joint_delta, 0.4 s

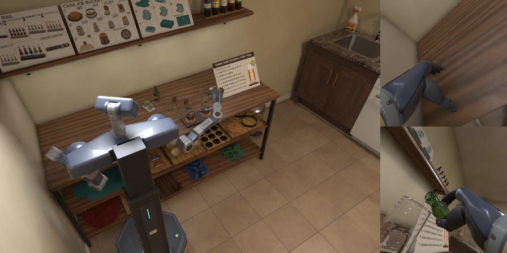R joints 74 43 5 57 105 -45 -97, 396 -794 198, 80 -52 -30, 26 -15 95, 38, tips 14 19 124, 24 72 125, 6 73 125, -10 43 56, -22 42 51. L joints -5 20 45 128 13 -115 -35, 379 311 63, 0 -4 -100, -100 4 -1, 96, tips 15 12 123, 21 -106 124, 4 -106 125, -13 -107 122, -28 -104 102. Torso joints 553. Base. Camera -966 129 1328, 66 -34 -67, -48 -88 -3

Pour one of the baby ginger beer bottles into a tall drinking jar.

R492509521476528471423485t504534490i498483496m500482495r500499500l500500500 B500500500
